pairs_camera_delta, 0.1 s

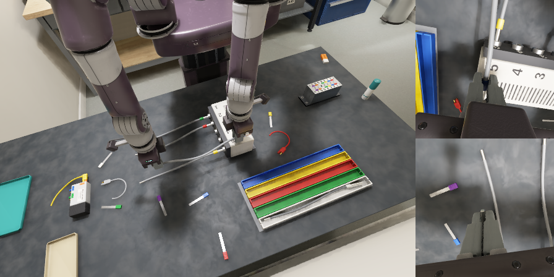R -160 80 674, 8 55 83, -27 -79 55, 6. L 101 -6 707, 8 54 84, -33 -78 53, 10. Base. Camera 715, -9 -54 -84

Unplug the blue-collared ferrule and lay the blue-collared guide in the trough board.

R: position x=+54 y=+2 z=-7 rotation rx=+0.1 ry=+0.1 rz=-1.2 grip=-6 | L: position x=+52 y=+1 z=-7 rotation rx=-0.1 ry=+0.1 rz=-0.7 grip=-10 | base forward=+0 left=+0 turn_left=+0.0
